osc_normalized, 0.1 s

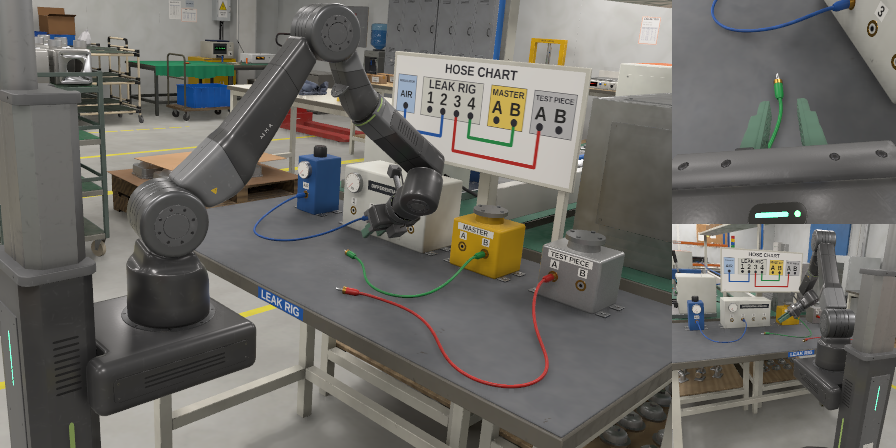R 593 18 89, 20 77 -61, 97 -23 2, 27. Base. Camera -491 -1040 549, 65 71 -28, 75 -66 5

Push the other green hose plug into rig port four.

[-0.004, 0.018, -0.031, 0.011, 0.005, 0.025, 0.50, 0.000, 0.000, 0.000]
